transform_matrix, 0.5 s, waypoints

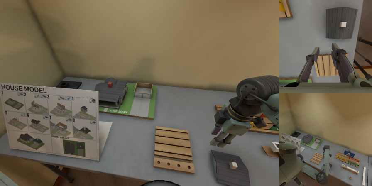R 573 -140 874, 1 1 -100, -98 -19 -1, 38. Base. Camera 232 35 1317, 67 31 -67, 42 -91 0
matrix: 0.188 -0.982 0.009 0.573 -0.982 -0.187 0.009 -0.140 -0.007 -0.011 -1.000 0.874; gripper: 0.038
base: 0.000 0.000 0.000

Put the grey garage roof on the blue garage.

matrix: 0.176 -0.984 0.000 0.529 -0.984 -0.176 0.004 -0.223 -0.004 0.000 -1.000 0.854
